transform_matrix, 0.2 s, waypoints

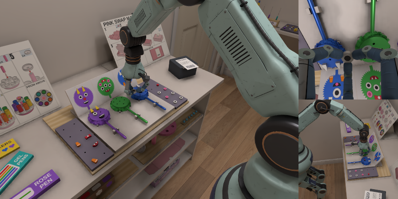R 520 -151 80, -1 1 -100, 72 69 0, 19, tips 0 -19 132, 15 8 132, -15 8 132. Base. Camera 60 393 606, 44 -65 -62, -80 -59 4
matrix: -0.691 0.723 -0.008 0.520 0.723 0.691 0.009 -0.151 0.012 0.001 -1.000 0.080; gripper: 0.019; thumb: 0.000 -0.019 0.132; index: 0.015 0.008 0.132; middle: -0.015 0.008 0.132
base: 0.000 0.000 0.000

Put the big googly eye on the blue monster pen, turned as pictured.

matrix: -0.763 0.647 -0.010 0.535 0.647 0.763 0.005 -0.189 0.011 -0.003 -1.000 0.080; gripper: 0.005; thumb: 0.000 -0.015 0.130; index: 0.009 0.005 0.129; middle: -0.009 0.005 0.129
